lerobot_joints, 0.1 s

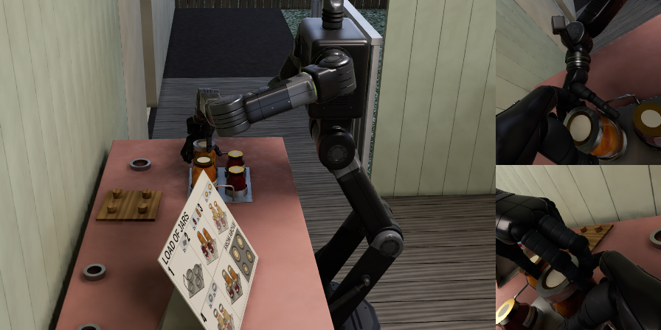R joints 13 35 -33 91 106 -45 -4, 389 -67 77, -34 85 -41, 93 37 0, 94, tips 15 -8 124, 23 101 125, 6 101 125, -10 40 66, -21 40 59. L joints 78 24 -99 103 69 -43 11, 385 -60 126, 0 0 -100, -27 96 0, 82, tips 15 2 124, 24 -95 126, 6 -95 125, -10 -40 66, -21 -40 59. Torso joints 393. Base. Camera 354 1929 1026, -5 -90 -44, -100 5 1
{"right_j1.pos": 13.1, "right_j2.pos": 35.3, "right_j3.pos": -33.3, "right_j4.pos": 91.2, "right_j5.pos": 105.6, "right_j6.pos": -45.4, "right_j7.pos": -4.2, "right_grip.pos": 98, "right_thumb_x.pos": 15.1, "right_thumb_y.pos": -7.8, "right_thumb_z.pos": 124.3, "right_index_x.pos": 23.5, "right_index_y.pos": 101.5, "right_index_z.pos": 125.4, "right_middle_x.pos": 6.2, "right_middle_y.pos": 101.4, "right_middle_z.pos": 125.1, "right_ring_x.pos": -10.3, "right_ring_y.pos": 40.5, "right_ring_z.pos": 65.8, "right_little_x.pos": -21.3, "right_little_y.pos": 39.7, "right_little_z.pos": 58.7, "left_j1.pos": 77.7, "left_j2.pos": 23.5, "left_j3.pos": -99.3, "left_j4.pos": 103.2, "left_j5.pos": 68.7, "left_j6.pos": -42.5, "left_j7.pos": 11.3, "left_grip.pos": 85, "left_thumb_x.pos": 14.9, "left_thumb_y.pos": 1.8, "left_thumb_z.pos": 124.1, "left_index_x.pos": 23.6, "left_index_y.pos": -95.1, "left_index_z.pos": 125.7, "left_middle_x.pos": 6.4, "left_middle_y.pos": -95.2, "left_middle_z.pos": 125.4, "left_ring_x.pos": -10.2, "left_ring_y.pos": -40.2, "left_ring_z.pos": 65.8, "left_little_x.pos": -21.3, "left_little_y.pos": -39.7, "left_little_z.pos": 59.0, "t1.pos": 392.6, "forward.pos": 0.0, "left.pos": 0.0, "turn_left.pos": 0.0}

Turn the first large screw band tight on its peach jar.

{"right_j1.pos": 13.1, "right_j2.pos": 35.3, "right_j3.pos": -33.3, "right_j4.pos": 91.2, "right_j5.pos": 105.6, "right_j6.pos": -45.4, "right_j7.pos": -4.2, "right_grip.pos": 99, "right_thumb_x.pos": 14.5, "right_thumb_y.pos": -8.7, "right_thumb_z.pos": 124.2, "right_index_x.pos": 23.6, "right_index_y.pos": 101.5, "right_index_z.pos": 125.4, "right_middle_x.pos": 6.1, "right_middle_y.pos": 101.7, "right_middle_z.pos": 125.3, "right_ring_x.pos": -10.4, "right_ring_y.pos": 40.5, "right_ring_z.pos": 65.8, "right_little_x.pos": -21.4, "right_little_y.pos": 38.7, "right_little_z.pos": 59.6, "left_j1.pos": 69.8, "left_j2.pos": 23.0, "left_j3.pos": -92.1, "left_j4.pos": 109.1, "left_j5.pos": 45.6, "left_j6.pos": -57.3, "left_j7.pos": 41.9, "left_grip.pos": 86, "left_thumb_x.pos": 14.8, "left_thumb_y.pos": 1.8, "left_thumb_z.pos": 124.1, "left_index_x.pos": 23.6, "left_index_y.pos": -95.0, "left_index_z.pos": 125.8, "left_middle_x.pos": 6.9, "left_middle_y.pos": -95.4, "left_middle_z.pos": 125.4, "left_ring_x.pos": -10.3, "left_ring_y.pos": -39.9, "left_ring_z.pos": 65.8, "left_little_x.pos": -21.4, "left_little_y.pos": -38.6, "left_little_z.pos": 59.9, "t1.pos": 392.5, "forward.pos": 0.0, "left.pos": -0.1, "turn_left.pos": 0.0}
